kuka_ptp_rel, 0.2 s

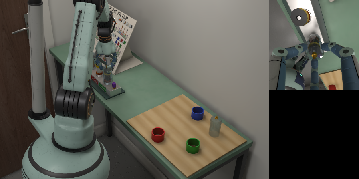R joints -47 21 110 -8 45 103, 300 331 976, -1 -1 -100, 63 -77 0, 39, tips 0 -26 146, 24 13 146, -24 16 146. Torso joints 283. Base. Camera -465 -1045 1991, 45 67 -59, 83 -56 -1

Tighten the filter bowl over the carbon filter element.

PTP_REL {A1 -0.09, A2 0.11, A3 -0.12, A4 -0.38, A5 0.09, A6 22.06}
GRIP(24.4)
SET_thumb({thumb_x 0.0, thumb_y -2.4, thumb_z 0.1})
SET_index({index_x 1.4, index_y 0.7, index_z 1.1})
SET_middle({middle_x -2.3, middle_y 0.7, middle_z 0.9})
